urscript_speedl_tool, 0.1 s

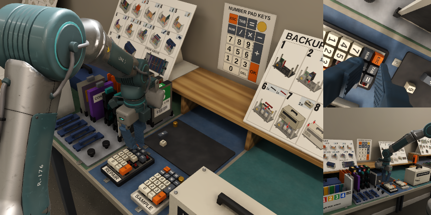R -74 635 743, 2 100 3, 60 -4 80, 21. Base. Camera 699, 0 57 82, 100 0 0

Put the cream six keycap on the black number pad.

speedl(in_tool([-0.050, 0.090, 0.006, -0.11, 0.07, -1.83]), a=5)
rq_move(194)
set_base([0.000, 0.000, 0.00])
